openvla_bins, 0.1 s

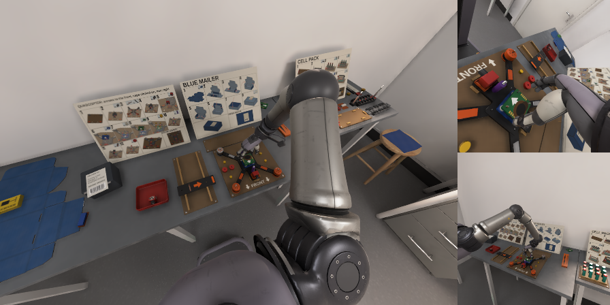R 92 12 711, 0 57 82, -93 30 -21, 67, tips 13 -1 104, 19 79 106, 5 79 105, -8 34 56. Base. Head -22 55. Camera 666, 0 -57 -82

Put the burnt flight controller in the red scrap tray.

128 129 130 128 128 128 213 128 129 128 128 128 128 128 128 128 128 128 128 128 128 128 128 128
